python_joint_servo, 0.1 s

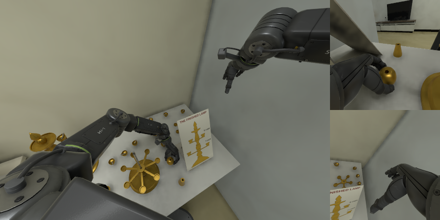R joints 131 29 -115 99 -90 67 -110, 556 -83 1205, 0 0 -100, 100 0 0, 81, tips 13 -10 103, 18 89 104, 3 90 105, -11 90 102, -24 88 86. L joints 63 23 -117 63 -36 55 108, 375 71 738, -56 1 -83, 0 100 0, 37, tips 12 -12 104, 20 -62 105, 5 -62 105, -8 -34 53, -18 -33 48. Torso joints 768. Base. Camera 131 26 1439, 66 22 -72, 32 -95 0
right.servo_j([2.286, 0.507, -2.005, 1.736, -1.576, 1.167, -1.925])
right.gripper.move(0.081)
right.move_thumb(0.013, -0.010, 0.103)
right.move_index(0.018, 0.089, 0.104)
right.move_middle(0.003, 0.090, 0.105)
right.move_ring(-0.011, 0.090, 0.102)
right.move_little(-0.024, 0.088, 0.086)
left.servo_j([1.100, 0.401, -2.039, 1.097, -0.629, 0.955, 1.891])
left.gripper.move(0.037)
left.move_thumb(0.012, -0.012, 0.104)
left.move_index(0.020, -0.062, 0.105)
left.move_middle(0.005, -0.062, 0.105)
left.move_ring(-0.008, -0.034, 0.053)
left.move_little(-0.018, -0.033, 0.048)
torso.move(0.768)
base.move(0.000, 0.000, 0.000)

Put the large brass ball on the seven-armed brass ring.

right.servo_j([2.288, 0.507, -2.005, 1.737, -1.576, 1.167, -1.925])
left.servo_j([1.165, 0.450, -2.056, 1.182, -0.623, 0.954, 1.923])
left.gripper.move(0.022)
left.move_thumb(0.015, -0.032, 0.100)
left.move_index(0.019, -0.051, 0.103)
left.move_middle(0.005, -0.053, 0.102)
left.move_ring(-0.008, -0.034, 0.051)
left.move_little(-0.018, -0.033, 0.046)
base.move(0.000, 0.000, -0.001)
